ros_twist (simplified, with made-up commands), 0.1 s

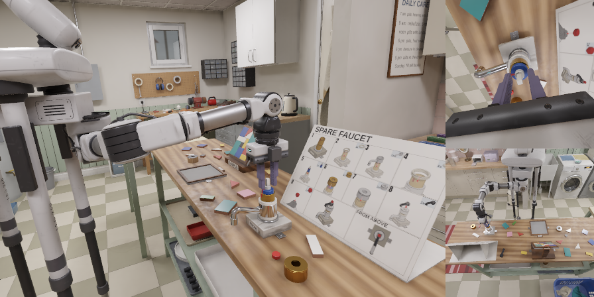R 744 -272 141, 0 0 -100, 98 18 0, 30. Base. Camera 465 -913 439, 22 94 -26, 97 -24 -6

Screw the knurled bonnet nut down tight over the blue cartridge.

twist: {linear: {x: -0.003, y: 0.001, z: 0.044}, angular: {x: 0.00, y: 0.00, z: 0.00}}
gripper: {position: 0.030}
cmd_vel: {linear: {x: 0.000, y: 0.000}, angular: {z: 0.00}}
